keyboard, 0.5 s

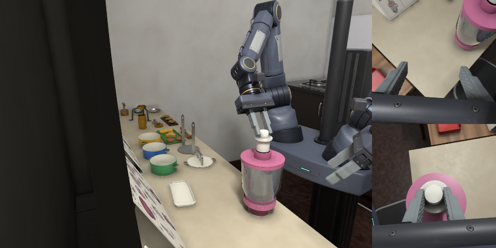R 230 292 800, 18 78 -60, -96 0 -29, 29. L 341 316 585, -57 76 31, 48 0 88, 80. Base. Camera 572, -1 31 95, 100 3 0

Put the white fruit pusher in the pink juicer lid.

R> d1 f33 x5
